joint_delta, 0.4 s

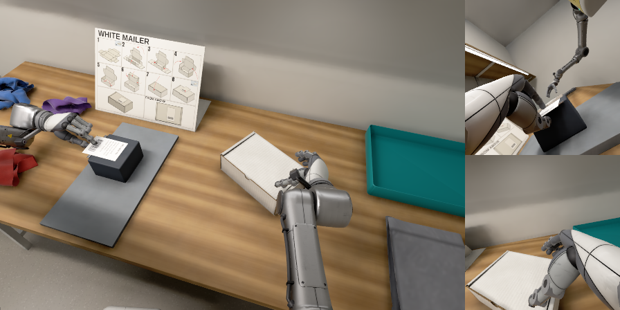R joints 36 28 -49 79 49 -25 49, 728 -37 130, 1 70 -72, 99 11 12, 95, tips 10 -5 134, 25 107 135, 7 106 135, -11 107 132. L joints -15 54 -24 65 -12 79 42, 358 454 92, 42 -67 -61, -32 52 -79, 8, tips 16 -33 134, 16 -69 135, 7 -47 80, -11 -43 71. Torso joints 901. Base. Camera 265 -282 754, 46 47 -76, 74 -67 3

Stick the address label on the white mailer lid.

R500500500500499500500500t500501500i500500500m500500500r500499500 L500500500500500500500492t501494500i501506500m500500500r500500500 B500500500
